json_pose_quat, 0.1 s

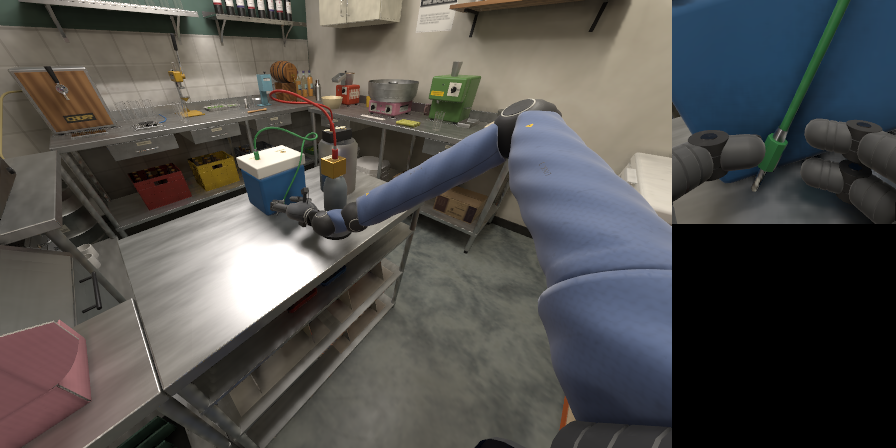R 904 23 889, 88 44 -19, 37 -87 -31, 26, tips 0 -25 158, 15 24 160, -15 23 160. Base. Camera 142 -22 1342, 78 -16 -60, -20 -98 0
{"arm": {"position": [0.904, 0.023, 0.889], "rotation": [0.246, -0.770, -0.054, -0.586], "gripper": 0.026, "thumb": [0.000, -0.025, 0.158], "index": [0.015, 0.024, 0.160], "middle": [-0.015, 0.023, 0.160]}, "base": [0.000, 0.000, 0.000]}

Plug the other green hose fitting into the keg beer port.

{"arm": {"position": [0.905, 0.025, 0.884], "rotation": [0.265, -0.771, -0.052, -0.578], "thumb": [0.000, -0.025, 0.159], "middle": [-0.015, 0.024, 0.160]}}
